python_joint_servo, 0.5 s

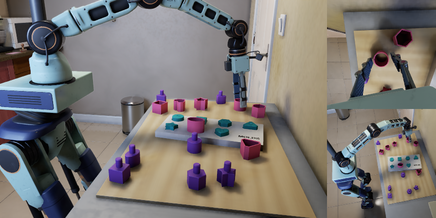R joints -23 63 1 52 -3 57 10, 679 279 910, 13 3 -99, 25 -97 0, 66. Torso joints 400. Base. Camera 592 -857 1251, -19 93 -33, 98 20 -1
arm.servo_j([-0.406, 1.107, 0.022, 0.902, -0.052, 0.998, 0.181])
arm.gripper.move(0.066)
torso.move(0.400)
base.move(0.000, 0.000, 0.000)

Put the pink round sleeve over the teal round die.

arm.gripper.move(0.013)
